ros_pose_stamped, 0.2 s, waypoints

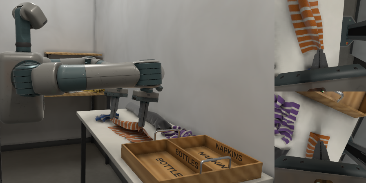R 580 -128 80, -13 -2 -99, -98 -16 13, 2. L 512 119 64, -13 -2 -99, -98 -14 14, 2. Base. Camera 47 -1274 445, 40 90 -16, 92 -40 4
right_pose: {position: {x: 0.5799, y: -0.1275, z: 0.0805}, orientation: {x: 0.760, y: -0.647, z: -0.043, w: 0.052}}
right_gripper: {position: 0.0020}
left_pose: {position: {x: 0.5123, y: 0.1191, z: 0.0636}, orientation: {x: 0.753, y: -0.655, z: -0.044, w: 0.052}}
left_gripper: {position: 0.0020}
base: {forward: 0.0000, left: 0.0000, turn_left: 0.000}

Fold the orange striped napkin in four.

right_pose: {position: {x: 0.5591, y: -0.1307, z: 0.0809}, orientation: {x: 0.759, y: -0.648, z: -0.042, w: 0.046}}
right_gripper: {position: 0.0000}
left_pose: {position: {x: 0.5008, y: 0.1187, z: 0.0621}, orientation: {x: 0.753, y: -0.655, z: -0.040, w: 0.044}}
left_gripper: {position: 0.0000}
base: {forward: 0.0000, left: 0.0001, turn_left: 0.000}
